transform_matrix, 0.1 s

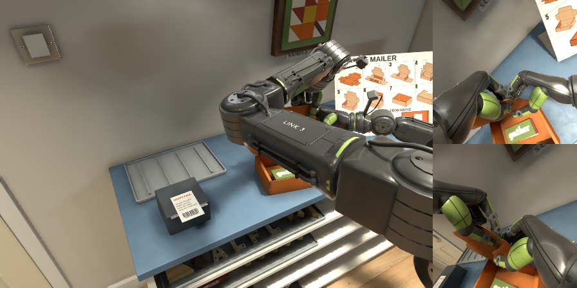R 516 -34 148, 15 95 -27, 99 -13 7, 21, tips 16 18 125, 21 53 126, 4 55 126, -12 58 122, -27 61 109. L 509 -41 186, -11 1 -99, -98 19 11, 0, tips 14 -37 124, 24 -49 125, 6 -49 123, -11 -44 57, -22 -42 51. Base. Camera -57 514 620, 75 -33 -58, -42 -91 -4
right matrix: -0.029 0.988 0.148 0.516 0.273 -0.135 0.953 -0.034 0.962 0.068 -0.266 0.148; gripper: 0.021; thumb: 0.016 0.018 0.125; index: 0.021 0.053 0.126; middle: 0.004 0.055 0.126; ring: -0.012 0.058 0.122; little: -0.027 0.061 0.109
left matrix: -0.187 -0.976 -0.109 0.509 -0.982 0.187 0.011 -0.041 0.010 0.110 -0.994 0.186; gripper: 0.000; thumb: 0.014 -0.037 0.124; index: 0.024 -0.049 0.125; middle: 0.006 -0.049 0.123; ring: -0.011 -0.044 0.057; little: -0.022 -0.042 0.051
base: 0.000 0.000 0.000

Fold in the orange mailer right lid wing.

right matrix: -0.054 0.983 0.173 0.513 0.275 -0.152 0.949 -0.034 0.960 0.099 -0.262 0.149; gripper: 0.011; thumb: 0.016 0.027 0.124; index: 0.021 0.049 0.125; middle: 0.004 0.054 0.126; ring: -0.012 0.048 0.122; little: -0.027 0.050 0.109
left matrix: -0.185 -0.977 -0.109 0.509 -0.983 0.185 0.010 -0.041 0.010 0.109 -0.994 0.186; thumb: 0.019 -0.072 0.106; index: 0.018 -0.031 0.116; middle: 0.005 -0.039 0.116; ring: -0.011 -0.043 0.056
